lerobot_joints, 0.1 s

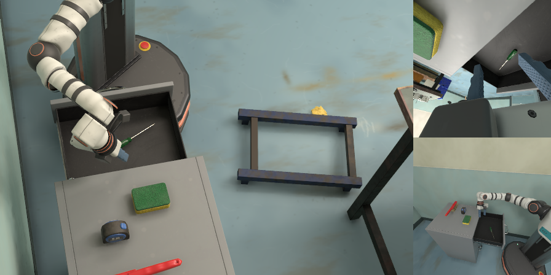R joints 14 76 88 96 -92 69, 411 -438 176, 19 36 -91, -89 -33 -31, 66. Torso joints 604. Camera 1008 -1023 1834, -25 42 -87, 75 65 10
{"j1.pos": 13.9, "j2.pos": 75.6, "j3.pos": 88.2, "j4.pos": 96.3, "j5.pos": -92.1, "j6.pos": 68.6, "grip.pos": 69, "t1.pos": 604.5}

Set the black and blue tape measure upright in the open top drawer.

{"j1.pos": 20.5, "j2.pos": 71.3, "j3.pos": 88.5, "j4.pos": 85.3, "j5.pos": -95.3, "j6.pos": 64.6, "grip.pos": 80, "t1.pos": 604.5}
